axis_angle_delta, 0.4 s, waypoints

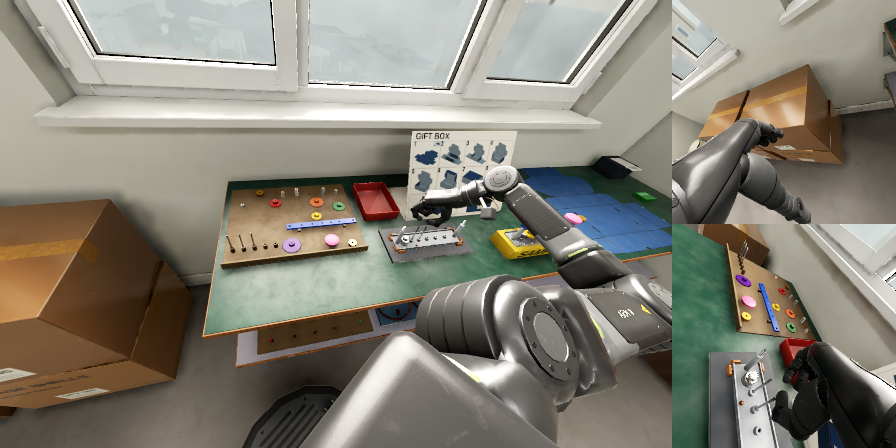R 226 -615 93, 8 2 -100, 95 31 9, 4, tips 18 33 107, 18 60 108, 7 43 75, -10 40 66, -21 39 60. L 450 241 248, 0 0 -100, -100 0 0, 96, tips 15 12 123, 21 -106 124, 4 -106 125, -13 -107 122, -28 -104 102. Base. Head -46 41. Camera 120 -61 560, 43 -54 -73, -71 -70 10

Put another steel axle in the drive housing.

right position: -0.1 0.0 -0.8; gripper: 0.4; thumb: 0.0 0.0 0.0; index: 0.0 0.0 0.0; middle: 0.0 0.0 0.0; ring: 0.0 0.0 0.0; little: 0.0 0.0 0.0
left position: 0.0 0.0 0.0
base: 0.0 0.0 0.0
